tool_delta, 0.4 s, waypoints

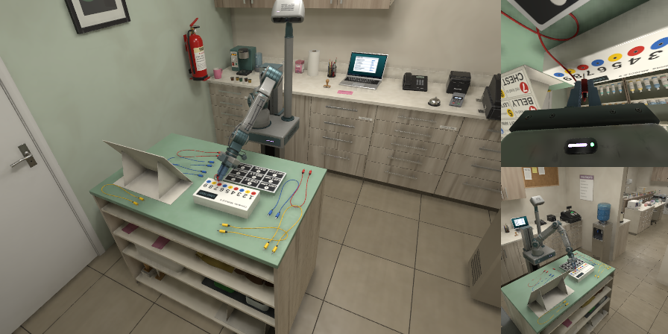R -210 891 1169, -52 71 -47, 67 0 -74, 12. Base. Camera 996, -3 58 81, 100 6 0

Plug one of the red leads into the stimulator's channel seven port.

R506499503500500500489 B500500500
